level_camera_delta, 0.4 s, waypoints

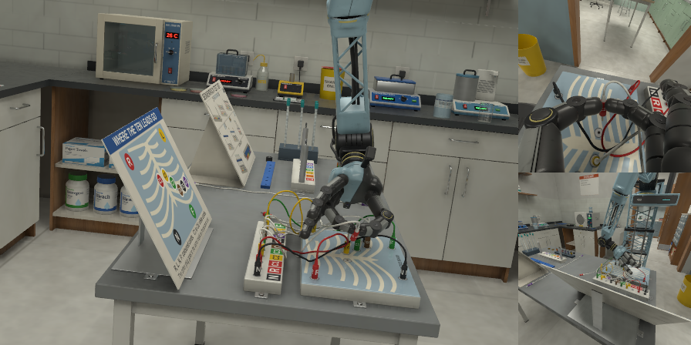R 229 398 1215, -5 50 -86, -99 -13 -1, 2, tips 0 -16 159, 30 95 177, 0 10 161, -30 95 176. Camera 1298, 2 24 97, 100 -9 0

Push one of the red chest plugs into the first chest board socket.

R498536510500500500498t500518489i500500500m500471479r500501500
